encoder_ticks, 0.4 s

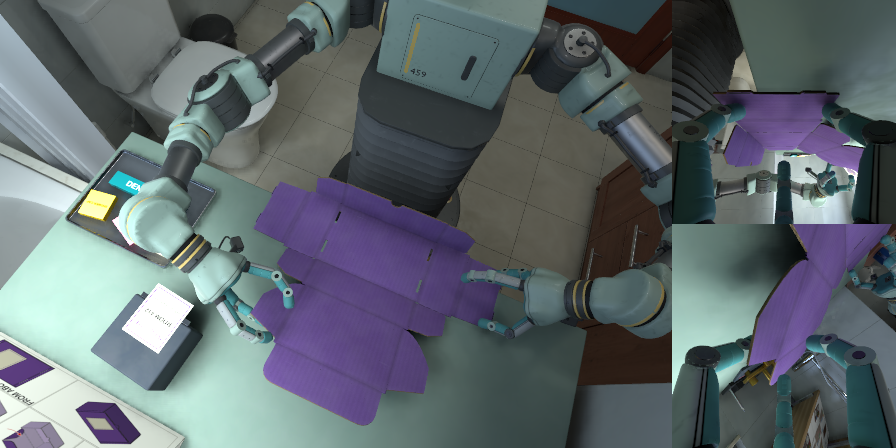R joints 80 28 -59 49 -86 85 79, 696 -111 89, 20 85 -48, -11 51 85, 58, tips 0 -37 146, 32 19 147, -32 19 147. L joints 76 58 -65 96 -93 95 38, 495 226 35, 0 -65 -76, 87 38 -32, 96, tips 0 56 146, 48 -29 146, -48 -28 146. Torso joints 251. Base. Camera 770 7 745, -38 -11 -92, -38 93 4
2958,2363,1375,2610,1073,3014,2950,58,0,-37,146,32,19,147,-32,19,147,2908,2709,1313,3144,994,3125,2475,96,0,56,146,48,-29,146,-48,-28,146,251,0,0,2048

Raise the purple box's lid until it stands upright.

2959,2360,1374,2604,1073,3016,2946,58,0,-37,146,32,19,147,-32,19,147,2896,2708,1310,3142,991,3116,2474,96,0,56,146,49,-28,146,-49,-28,146,251,0,0,2048
